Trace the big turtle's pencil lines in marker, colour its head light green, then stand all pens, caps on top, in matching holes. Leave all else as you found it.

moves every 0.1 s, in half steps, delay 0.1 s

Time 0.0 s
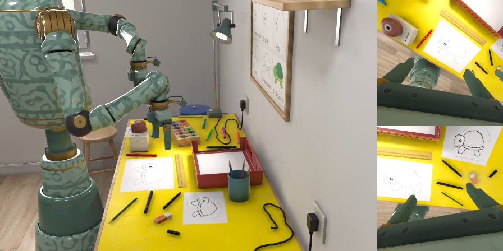C520 R470636587500600500540500408110e407603556 L445614653500600500541500409110e416544717

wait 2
R504498498498496496500
R512498495493490493500
R521496492487484487500
R531494487482478484500
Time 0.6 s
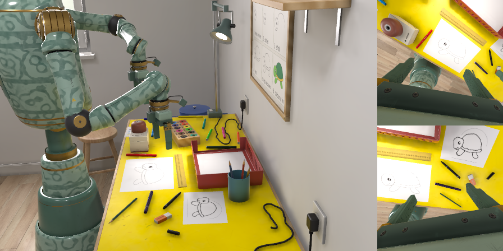C520 R471636586503600498543497410110e407602556 L445614653500600500541500409110e416544717

R539488486478472478500
R547482485473466475500
R557474488467458471500 L498498500
R563464491460452468500e510498501
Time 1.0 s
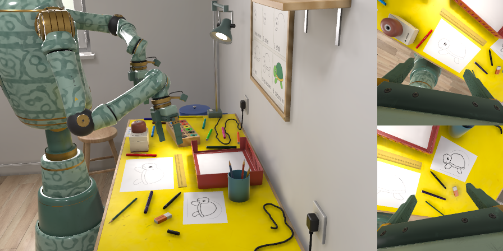C520 R480633583521596484559474423110e409602555 L445614653500600500541500409110e416544717

R570450499454448463500e508498501
R573434508448444461500e512496499
R573420522441438460500e514494497
R569404541435434455500e513494495
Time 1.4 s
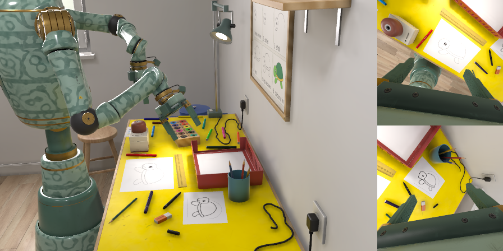C520 R495622583554577467569437466110e412601555 L445614653500600500541500409110e416544717

R561388560426432452500e515494492
R545380582422434450500e515492492
R524370608416432445500e515490492
R496370631409432439500e517490488
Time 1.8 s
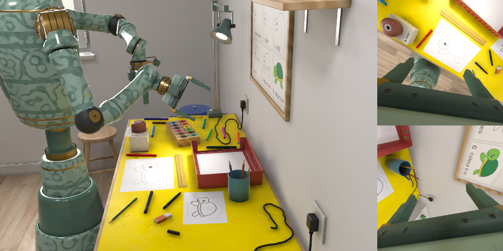C520 R508599595590533473542418538110e416599554 L445614653500600500541500409110e416544717

R468376648406434434500e519488488
R444386655412440429500e525484487
R432400650424442430500e533478486
R432412638436444432500e543472485
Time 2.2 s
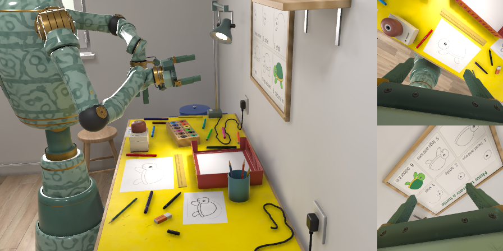C520 R503572626597481516478461590110e420597553 L445614653500600500541500409110e416544717

R440424619449444439500e553464486
R450436600458444450500e559458484
R457450583459446456500e561452485
R457466571458448460500e559446484
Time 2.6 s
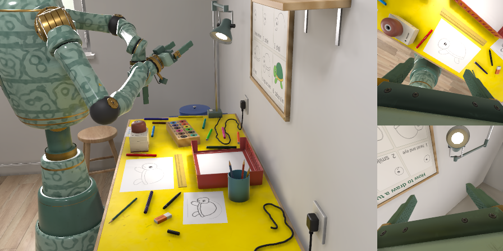C520 R490555653565459563438518576110e431590550 L445614653500600500541500409110e416544717

R456482557454450465500e557442484
R460498538450456469500e548442483
R466510524446460470500e542442483
R471522509446464470500
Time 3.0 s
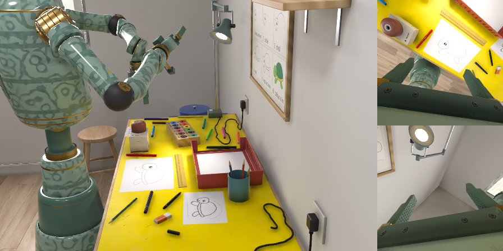C520 R481551666527474593427557537110e443578547 L445614653500600500541500409110e416544717

R470534499442468470500
R463544494442468466500
R458556486440466462500e530452501
R455566479439464456500e527458507
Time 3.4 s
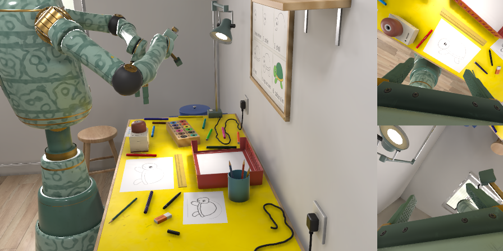C520 R474559667500513599441580490110e451565545 L445614653500600500541500409110e416544717

R459570470441464452500e527454509
R469568459443466454500
R486562447443468456500
R502552439445470456500
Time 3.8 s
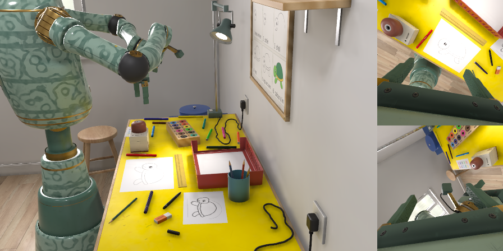C520 R465574661489556582478579443110e456556546 L445614653500600500541500409110e416544717

R513542436449474457500
R521530435454478461500
R527520437456480464500
R532512438458482468500e511464505
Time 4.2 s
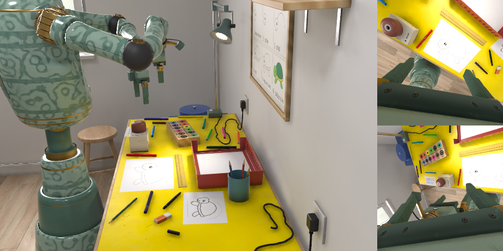C520 R468583647499585552514552416110e459548547 L445614653500600500541500409110e416544717

R532504444463486470500e510462503
R531498450467488473500
R528494457471490477500
R524492463478490480500
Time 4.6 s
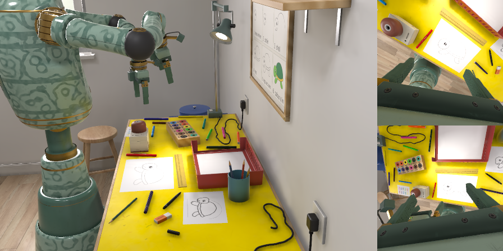C520 R475585634516595527533521408110e461541547 L445614653500600500541500409110e416545718

R521492472482492484500
R516492478487496487500
R509494487489498493500
R505498493
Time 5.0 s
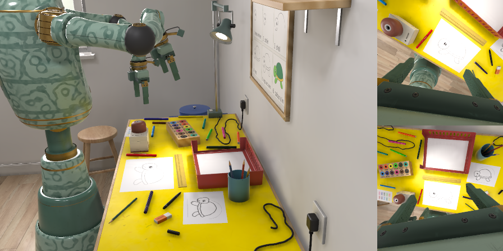C520 R480583627527595515540503408110e462538547 L445614653500600500541500409110e416544718

R502500498498500498500
hold
R498498500
hold
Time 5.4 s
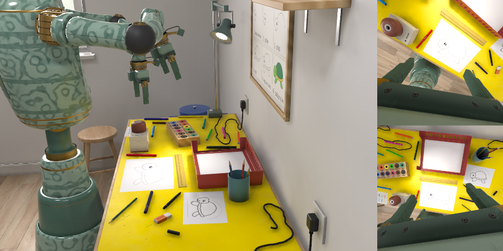C520 R481583626528595512540500408110e462537548 L445614653500600500541500409110e416544718

hold
L497488526502500498500
L492476557503500494500
L489464586503500490500
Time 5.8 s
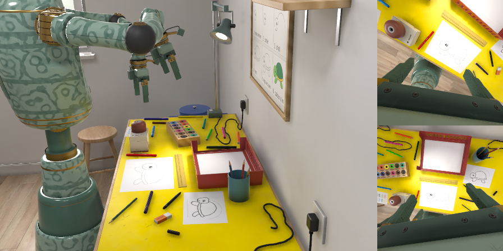C520 R481583626528595512540500408110e462537548 L445613657501600501541500409110e415543720

L487456606505500487500
L486452614507500489500
L486452614507500489500
L486450616507500487500e423472589
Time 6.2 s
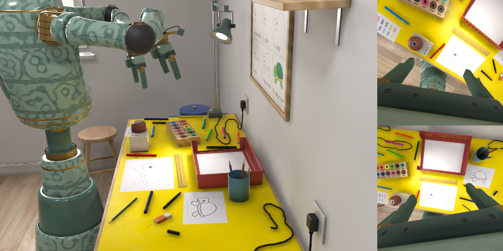C520 R481583627528595512540500408110e462537548 L442603680511599504541500409110e406535738

L486450616507500487500
L486450618507500489500
L486450618507500489500
L486452612507500489500
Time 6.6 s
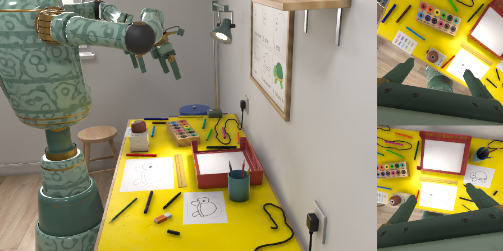C520 R481583627528595512540500408110e462537548 L439592706520598508541499409110e388529757

L487458600507500489500
L491466581505500491500
L494476555504500496500
L499486526
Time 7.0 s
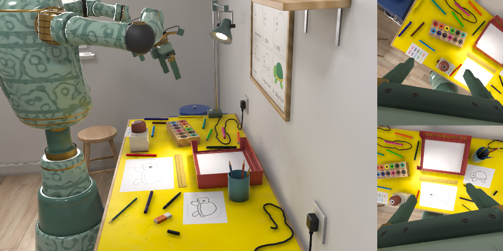C520 R481583627528595512540500408110e462537548 L436584726527595512540500408110e369527766

L501496508
L500500500
hold
hold
